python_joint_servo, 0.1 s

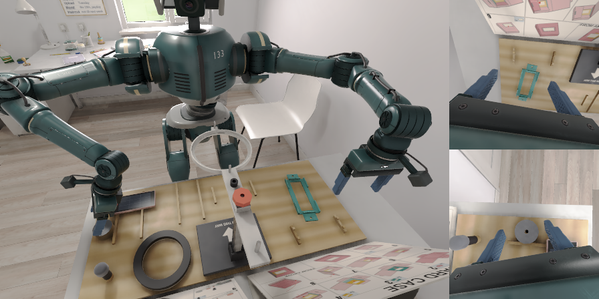R joints 99 59 -125 115 -119 85 137, 414 -372 85, 13 -48 -87, -97 -26 0, 74. L joints 97 44 -93 67 94 -94 16, 566 328 223, -1 0 -100, -14 -99 0, 96. Torso joints 367. Base. Camera 815 -89 659, -72 18 -67, 23 97 1
right.servo_j([1.737, 1.028, -2.176, 2.013, -2.074, 1.484, 2.396])
right.gripper.move(0.074)
left.servo_j([1.698, 0.764, -1.629, 1.177, 1.645, -1.642, 0.271])
left.gripper.move(0.096)
torso.move(0.367)
base.move(0.000, 0.000, 0.000)

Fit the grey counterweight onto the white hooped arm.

right.servo_j([1.634, 1.008, -2.151, 1.977, -2.143, 1.461, 2.429])
left.servo_j([1.702, 0.763, -1.628, 1.175, 1.647, -1.647, 0.270])
torso.move(0.364)
